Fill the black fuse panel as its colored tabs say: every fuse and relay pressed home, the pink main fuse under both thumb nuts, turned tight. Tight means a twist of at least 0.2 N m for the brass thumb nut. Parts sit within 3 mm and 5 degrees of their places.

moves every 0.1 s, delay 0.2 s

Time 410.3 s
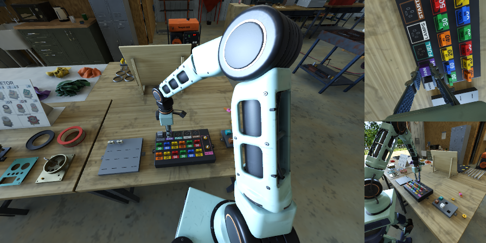C550 R478644352500600500510500400026e526518305

hold
R501510500
R501502500
R501500500
hold
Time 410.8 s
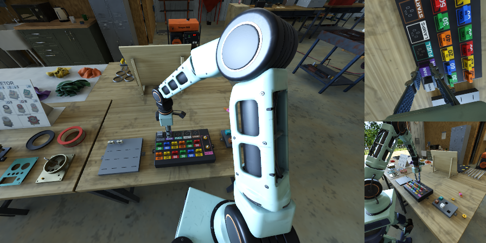C550 R478645352501600500510500400026e525519305

hold
R501499500499500500514
hold
hold
R499500500
hold
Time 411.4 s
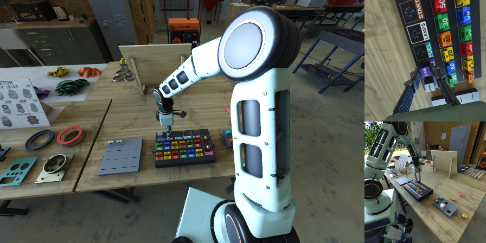C550 R479645351501600499510499400036e526518304

hold
R500495500
R501485500
R512480501
R532482503
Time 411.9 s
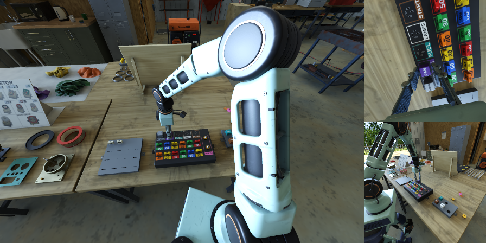C550 R479644351501600499510499400041e526518304

R548488505
R556496505
R557502504500500500500
R556504504
R557503505
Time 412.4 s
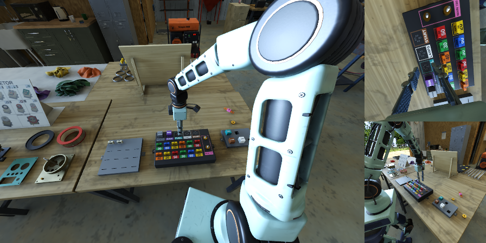C550 R497636353500600499510499400041e536512297

R557503505
R556503504
R557503505
R556503505
R556503505
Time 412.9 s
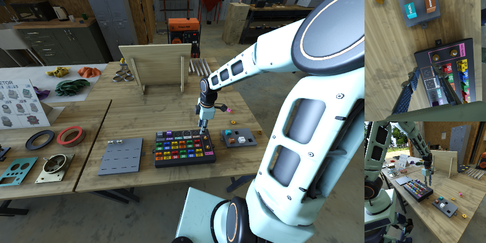C550 R528638355500600499510499401041e549510293

R557504504
R556508504
R547515504
R532525503
R518527502
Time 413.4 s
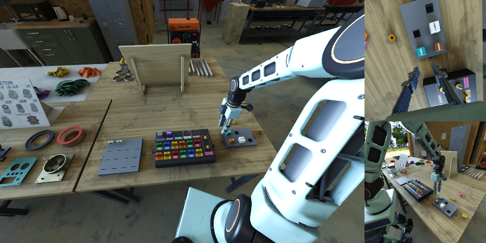C550 R556640357500600499510499400041e562513292

R506521500
R501512499
R500505500
hold
hold
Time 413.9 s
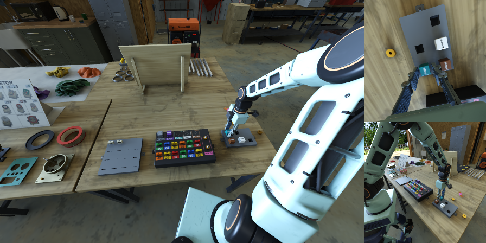C550 R568652358500600499510499400041e568519297

hold
hold
R499500500500500500460
hold
hold
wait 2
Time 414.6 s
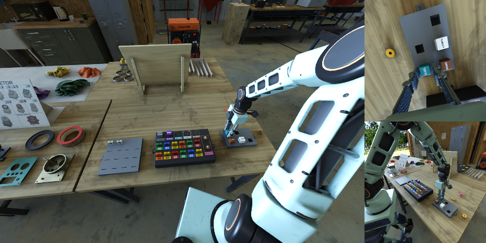C550 R568652358500600499510499400033e567519298

hold
hold
hold
R500495500
R500486500
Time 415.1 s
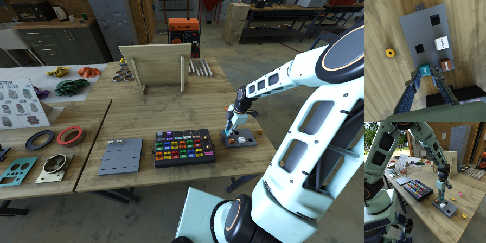C550 R568652358500600499510499400026e567519298

R491476499
R475470498
R460474497
R450483496
R446491496
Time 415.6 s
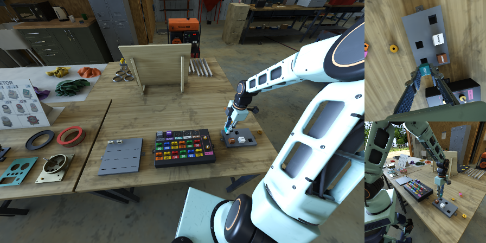C550 R563643358500600500510500400026e563514293

R445494496
R444495496
R444495496
R444495496
R444495496
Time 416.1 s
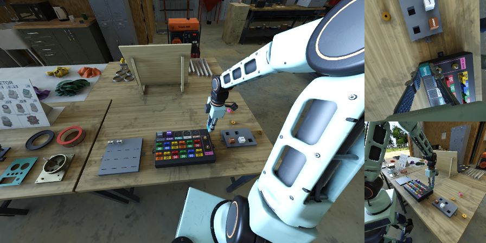C550 R534637356501600499510499400026e551510291

R446495496
R444495495
R450500496
R460510497
R474515498
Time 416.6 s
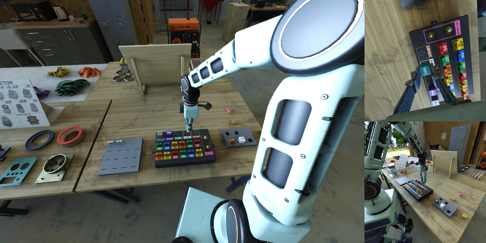C550 R504634353501600499510499400026e539511294

R489515499
R498510500
R501505500
hold
R500500500
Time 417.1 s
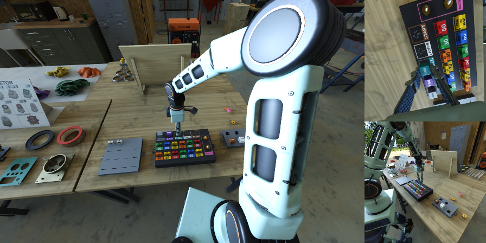C550 R491640352501600499510499400026e533514300

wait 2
R500502500
R499505500
R499508500
R500510499
R500512500
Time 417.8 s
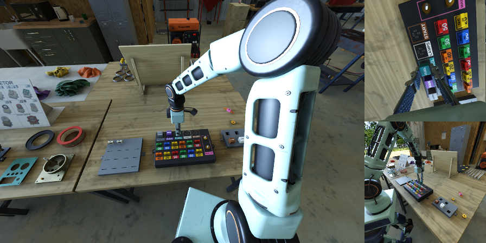C550 R491642352501600499510499400026e533515301

R500513500
R501515500
R501516500
R501516500
R501517500
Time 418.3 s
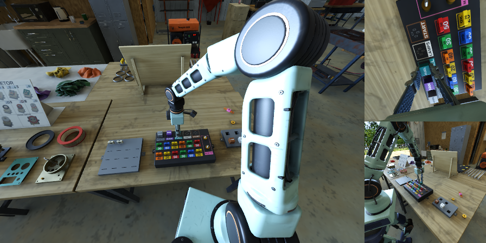C550 R491645353501600500510500400027e532516303

R501509500
R501501500
R501500500
R501499500
hold
